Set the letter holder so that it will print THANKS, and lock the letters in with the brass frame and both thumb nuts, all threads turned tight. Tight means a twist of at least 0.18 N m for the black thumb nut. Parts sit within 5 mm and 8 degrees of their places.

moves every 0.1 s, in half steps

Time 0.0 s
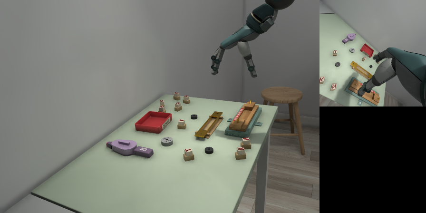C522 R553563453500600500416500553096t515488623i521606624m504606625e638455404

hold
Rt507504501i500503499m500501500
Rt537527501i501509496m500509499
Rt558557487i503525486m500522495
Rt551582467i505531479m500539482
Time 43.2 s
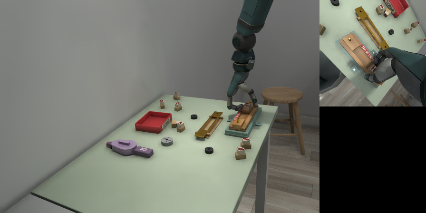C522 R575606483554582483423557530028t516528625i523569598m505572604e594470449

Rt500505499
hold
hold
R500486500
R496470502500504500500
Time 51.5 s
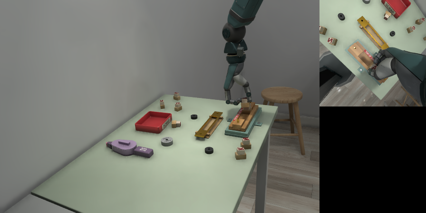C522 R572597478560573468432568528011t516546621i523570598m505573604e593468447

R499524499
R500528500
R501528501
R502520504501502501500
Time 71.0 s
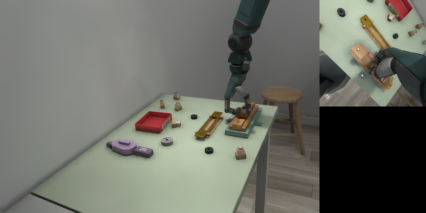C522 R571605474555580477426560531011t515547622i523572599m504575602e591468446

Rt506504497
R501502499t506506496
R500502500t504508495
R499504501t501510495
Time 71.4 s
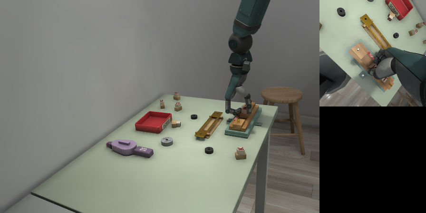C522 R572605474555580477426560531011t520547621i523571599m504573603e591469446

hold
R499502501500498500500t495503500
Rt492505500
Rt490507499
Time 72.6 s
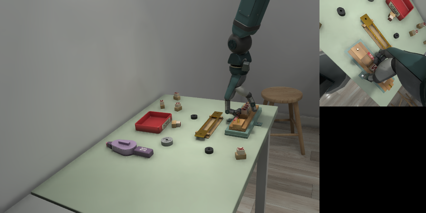C522 R571606475556580477426560531031t517526625i523571599m504573603e591469447

hold
hold
hold
R500486500
R499470499500504500500
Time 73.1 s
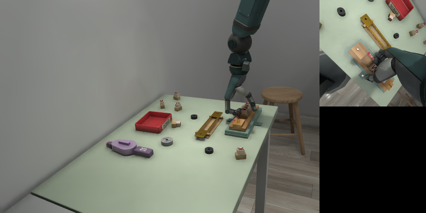C522 R571605475556580477426560531030t515527625i523571599m504573603e591469446

R491448489500518500500t500502500
R483436481500534500500t500503499
R474454467499556499500t500503499
R468482453499576499500
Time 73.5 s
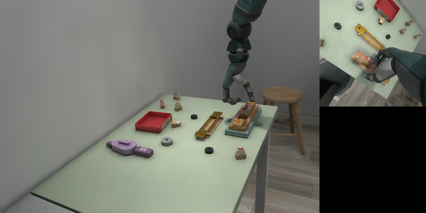C522 R568594470549580465435560547027t515530625i523571599m504573603e595463438

R465498447499586499500t500501500
R466500446499588499500t500501500
R471500444499588499500
R473500444500586497500
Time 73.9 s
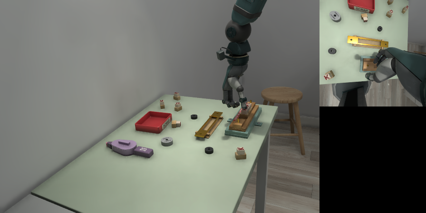C522 R560594458520579442476561575026t515531625i523571599m504573603e594461433

R475500445501586499500
R476500444501584499500
R479500444501584499500
R482500444501582499500
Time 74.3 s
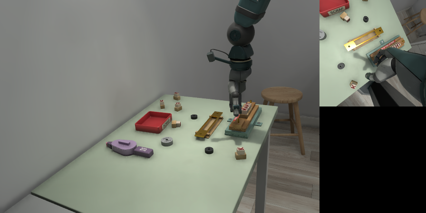C522 R553594446484579442524561576026t515531625i523571599m504573603e594458426

R486500445500580497500
R489500445500578497500
R490500446501576499500
R492500445501576499500
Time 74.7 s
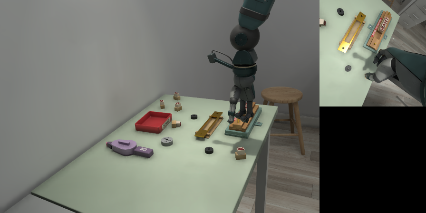C522 R550594435456580460561560552026t515531625i523571599m504573603e594456419

R496500446503576497500
R499500449503572497500
R499502460501556499500
R501508473501540499500
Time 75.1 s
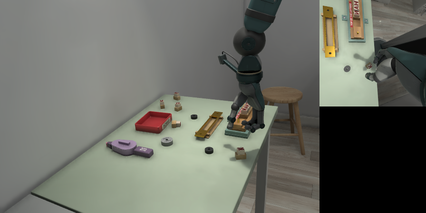C522 R549594425444581486579558517026t515531625i523571599m504573603e594455412

R501522487501522499500
R501536496
R500534500
R499524501500500500500
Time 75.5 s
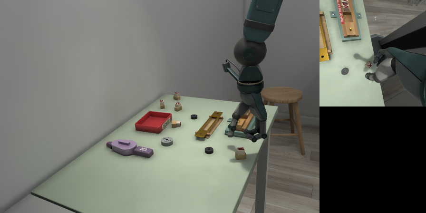C522 R549600424443582492581558510026t515531625i523571599m504573603e587458413

hold
R501504501
hold
hold
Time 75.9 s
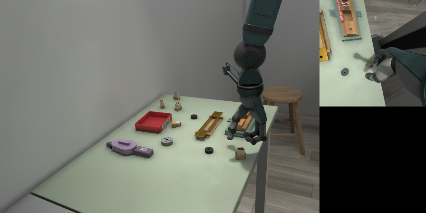C522 R549601424443582492581558510026t515531625i523571599m504573603e585459413

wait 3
R500508500
R500520500
R500536500
R500546500
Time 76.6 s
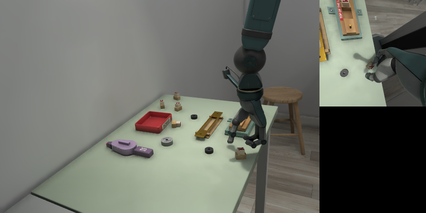C522 R549605424443582492581558510026t515531625i523571599m504573603e581462415

R500540500
R500528500
R500514500
hold
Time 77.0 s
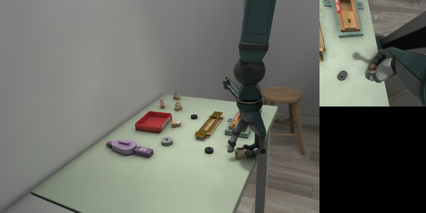C522 R549612424443582492581558510026t515531625i523571599m504573603e575466416

hold
hold
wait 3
Rt502518496
hold
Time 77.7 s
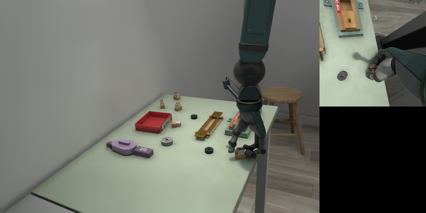C522 R549612424443582492581558510018t516539623i523571599m504573603e575466416

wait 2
Rt500507498
Rt501509497
Rt501512496
Rt501514494
Rt501514493
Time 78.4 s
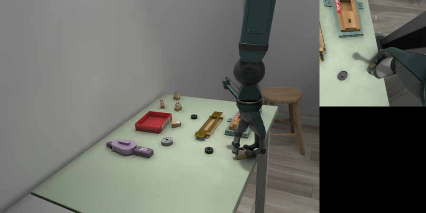C522 R549612424443582492581558510010t517548622i523572599m504574603e575466416

Rt500512494
hold
hold
R500486500
R500464500
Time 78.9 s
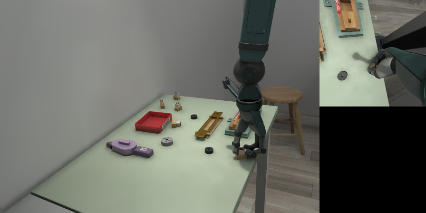C522 R549611424443582492581557510010t517548621i523573599m504575604e576465416

R501434501500498500500
R502416504500492500500
R500428514499476499500
R499456527497460500500
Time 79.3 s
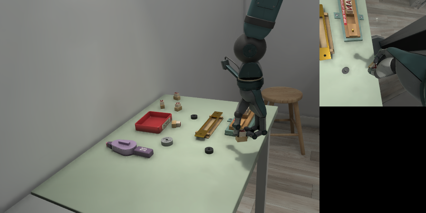C522 R549597424443582489581558513011t516548621i523573599m504575604e591456413

R499480541496442499500
R501494548494430500500
R504500551494424500500
R507500551494420500500
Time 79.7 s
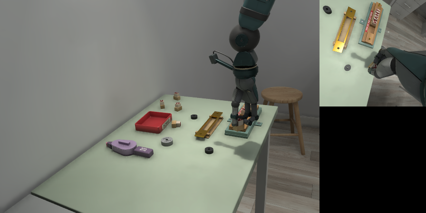C522 R550594433457581460565558549011t516548621i523573599m504575604e594456418

R510500551493420502500
R511500552493418502500
R512500551493418502500
R515500551492416503500
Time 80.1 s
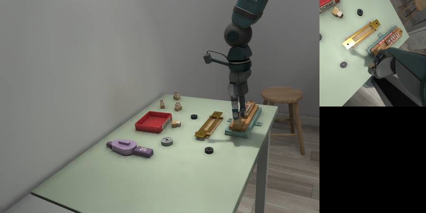C522 R553593443487578439528562573010t516548621i523573599m504575604e593459426

R518500551492414503500
R521500550492414503500
R524500550490412504500
R527500553492410506500
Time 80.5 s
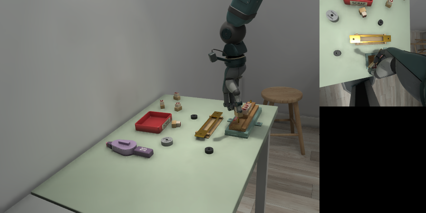C522 R559593454524574437480567571010t516548621i523573599m504575604e592462433

R528500552492410506500
R528500552490410507500
R528502549492414506500
R526502542492426506500
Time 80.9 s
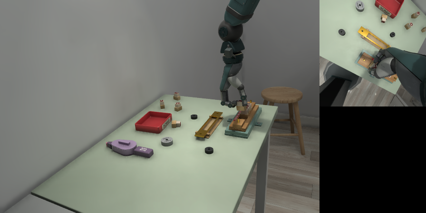C522 R566593466555572459440569540010t516548621i523573599m504575604e592464439

R517510525494450503500
R507516513496474502500
R502514504
R500504500500498500500
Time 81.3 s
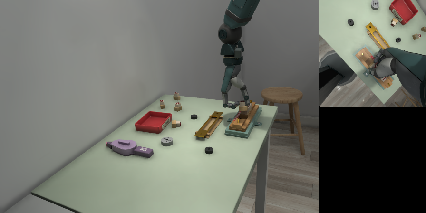C522 R569596470563572470431569522010t516548621i523573599m504575604e591467443

hold
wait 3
R500500500
hold
hold
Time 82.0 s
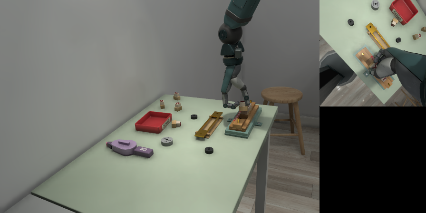C522 R569596470562572471431569522010t516548621i523573599m504575604e591467443

R500504500503504503500
R499510499506506503500
R499518499
R500526500501502501500
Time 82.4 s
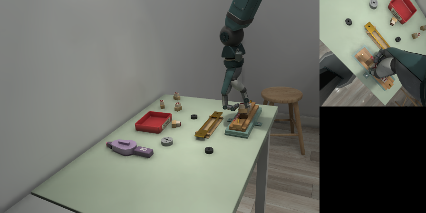C522 R569598470561574471431567526010t516548621i523573599m504575604e591467443

R501528501
R501526501500502500500
R503518503
R502510504500502500500
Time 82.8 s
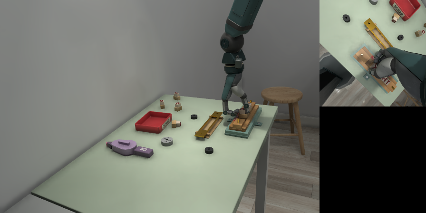C522 R569603470560574470431567527010t516548621i523573599m504575604e589470446

R499504507
R495502509
R496502507501500501500
R497502503503500503500
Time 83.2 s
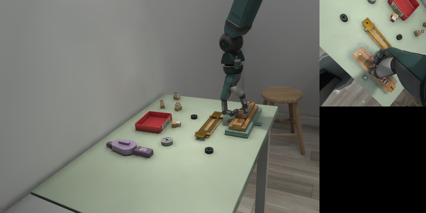C522 R568604472560574470431567528011t516548621i523573599m504575604e588471447

R501502499511500508500
R501504496517500514500
R501504496517500514500
R501504496513500510500
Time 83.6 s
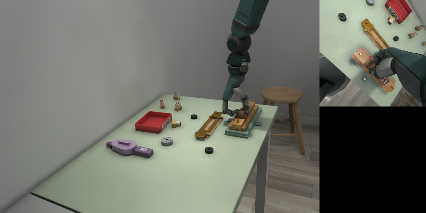C522 R569605471553582478426558534011t516548621i523573599m504575604e590468444

R503504497509500508500
R504504498
R503502500503500503500
R501502499
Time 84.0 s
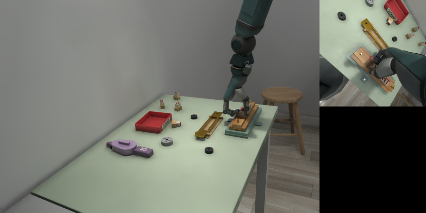C522 R569605471551584481424554536010t516548621i523572599m504574603e591467443

hold
hold
Rt499488504i500499500m500499500
Rt500477504
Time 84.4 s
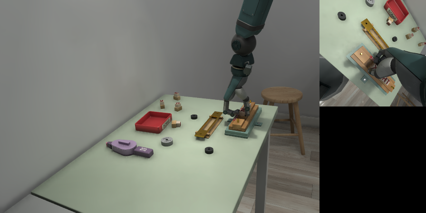C522 R569606471551584481424554536014t516544623i523572599m504574603e591467443

Rt502476504i500501500m500501500
Rt500481502i500501500m500501500
Rt499496500
Rt498504499
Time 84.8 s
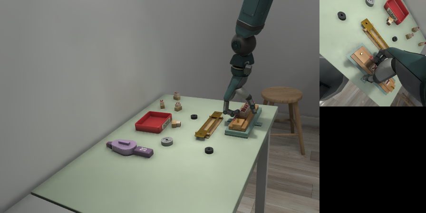C522 R569606471551584481424554536034t516524626i523573599m504575603e591467443

Rt499507499
hold
Rt500503499
hold
hold
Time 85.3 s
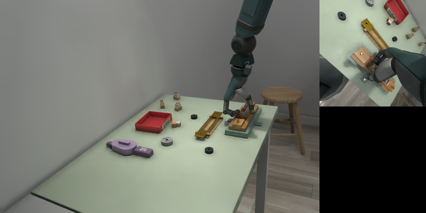C522 R569606471551584481424554536028t515531624i523573599m504575603e591467443

R500486500
R500466503500502500500
R502434510500506500500
R506416523503514503500
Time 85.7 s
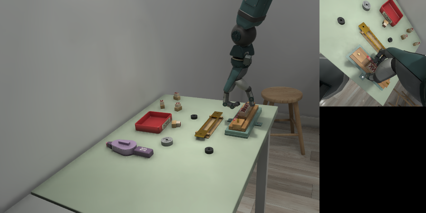C522 R569599472550584480425554538028t515531624i523573599m504575603e595463439

R518438548507528507500
R531476571510544510500
R540496585509552511500
R549498588510554513500
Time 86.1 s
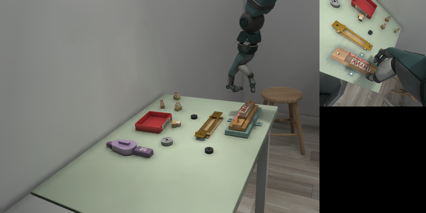C522 R575590487536589472438545564028t515531624i523573599m504575603e603460438

R556498587514554514500
R563500585514554514500
R568500585514554514500
R575498583514554514500
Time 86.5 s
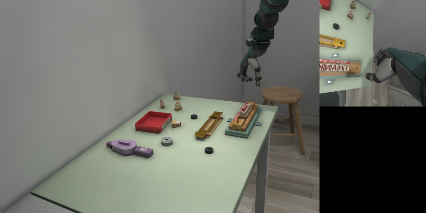C522 R586590504515594471464533587028t515531624i523573599m504575603e609461444

R584498577516552512500
R589500575517552514500
R592500572517552514500
R598500569517552514500
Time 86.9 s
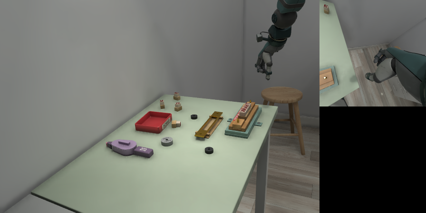C522 R603590520495598479497521598028t515531624i523573599m504575603e616463448

R605500561517552514500
R610500559517552514500
R613500553520550514500
R617502548520550514500
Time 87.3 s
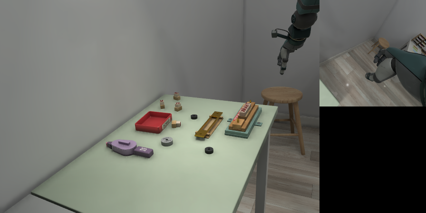C522 R624590532480598496531510595028t515531624i523573599m504575603e625465452

R623502543520550514500
R625502537520548514500
R625502529521546512500
R615502522520540511500
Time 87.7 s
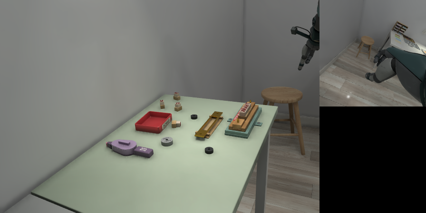C522 R648590540473595518560502580028t515531624i523573599m504575603e635468455

R587502514514530508500
R552502506507518504500
R524500501
R510500498501502499500
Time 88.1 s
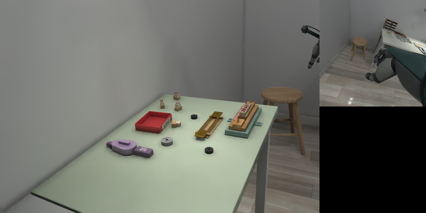C522 R657590542472593525569501573028t515531624i523573599m504575603e639470456

R504500498501500499500
hold
hold
Rt499496501i499502508m500497499
Rt499483503i497512521m500490495
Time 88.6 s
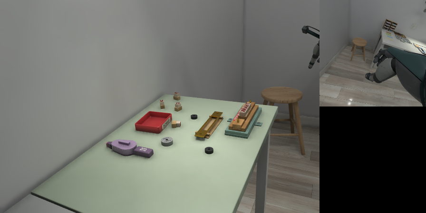C522 R657590542473593526569500573030t515529625i523574604m504573603e640470456

Rt499468501i494525524m501476484
Rt501464499i494527516m501473477
Rt501472496i495517505m502479481
Ri498506500m501492489
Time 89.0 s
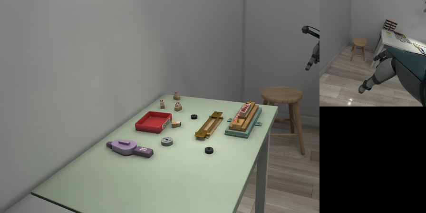C522 R657590542473593526569500573067t515492624i516603625m506545580e640470456

Ri499503499m500498493
Rm500500495
hold
hold
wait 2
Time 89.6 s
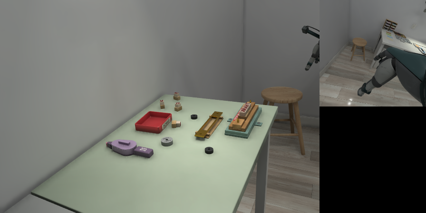C522 R657590542473593526569500573072t515488623i515606624m506544575e640470456

B500500503
B500500511
B500500523
R497500500 B500500534
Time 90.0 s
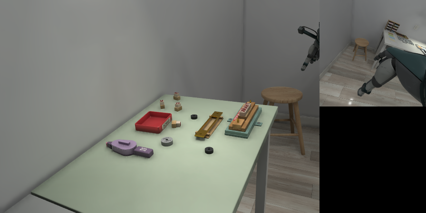C522 R651590543471593525566500576072t515488623i515606624m506544575e638470456

B500500544
B500500553
B500500561
B500500568
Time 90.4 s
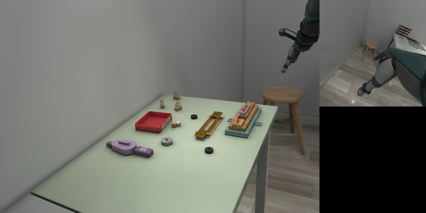C522 R631590543468593521555500584072t515488623i515606624m506544575e629470456

R499500499 B500500573
B500500578
R497500500 B500500582
B500500583
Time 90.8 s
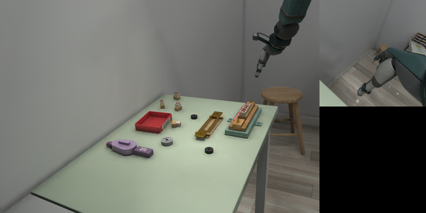C522 R595590537464593512532500595072t515488623i515606624m506544575e617470453

B500500583
B500500582
B500500580
B500500575
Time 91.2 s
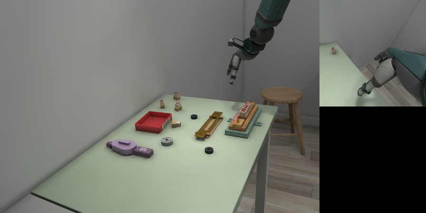C522 R564590523462593503509500600072t515488623i515606624m506544575e604470446

B500500570
B500500562
R500500500 B500500555
B501500546
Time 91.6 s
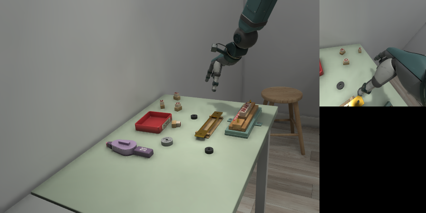C522 R543590508462593497491500600072t515488623i515606624m506544575e596470439

R501500501 B501500537
B500500526
B500500515
R501498501 B502500505
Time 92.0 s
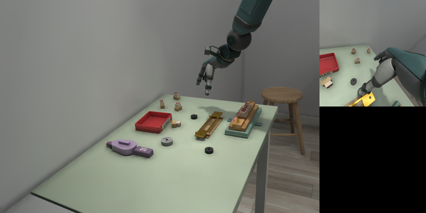C522 R536590502463593494485500599072t515488623i515606624m506544575e593470436

B513500500
B529500499
B544500500
B552500501
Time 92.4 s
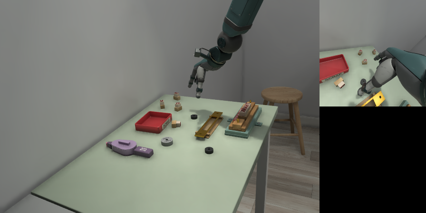C522 R525590495463593494485500599072t515488623i515606624m506544575e584470430

B553500501
B547500501
B535500500
B519500500
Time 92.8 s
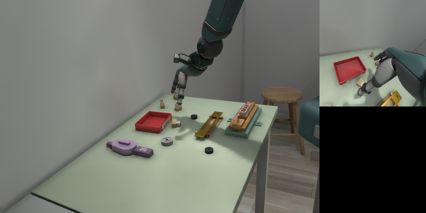C522 R511590485463593494485500599072t515488623i515606624m506544575e568470419

hold
hold
hold
hold
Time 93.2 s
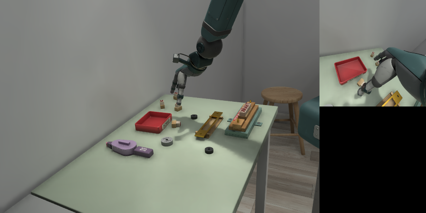C522 R510590485463593494485500599072t515488623i515606624m506544575e567470418

hold
hold
hold
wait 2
R500504497t500504501i500495501
